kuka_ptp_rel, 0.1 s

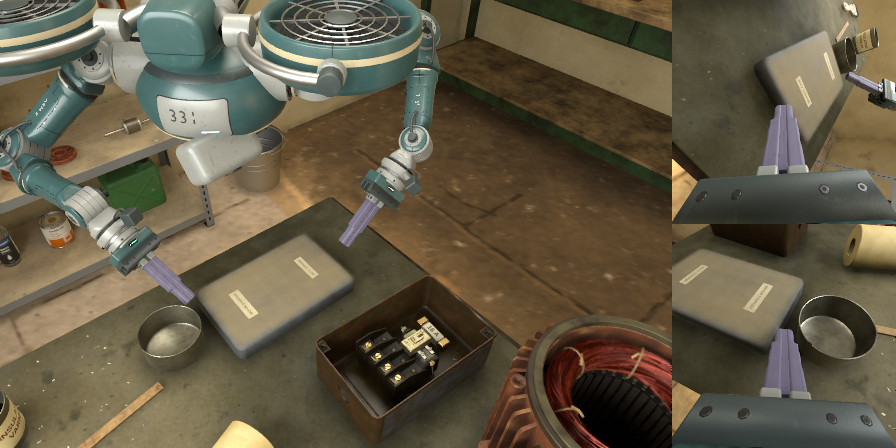R joints 33 47 -62 118 -122 35 -7, 325 -2 47, 32 76 -56, 91 -42 -4, 0. L joints 83 137 -131 132 -44 31 -33, 163 271 57, 59 -53 -61, 15 -67 73, 0. Torso joints 614. Camera 885 320 766, -73 -7 -68, -10 100 0

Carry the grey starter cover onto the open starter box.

R: PTP_REL {A1 -1.55, A2 -0.52, A3 0.31, A4 -0.34, A5 -2.55, A6 -0.32, A7 1.51}
L: PTP_REL {A1 -0.12, A2 -0.14, A3 -0.54, A4 -0.60, A5 1.84, A6 -1.58, A7 -3.99}
L: GRIP(3.3)
